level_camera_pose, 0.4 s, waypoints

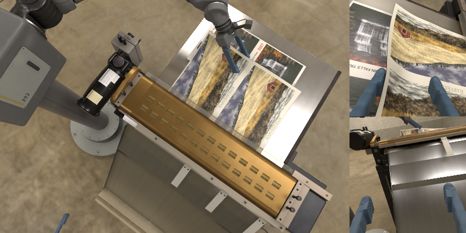R -384 976 -260, 56 19 80, 82 0 -57, 124. L 279 892 410, 52 67 -53, -57 -19 -80, 77. Camera 1889, 0 98 19, 100 0 0
R404744185556519580582500443124 L570723353552567447443481420077

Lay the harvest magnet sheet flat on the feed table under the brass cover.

L573727358552567447443481420107
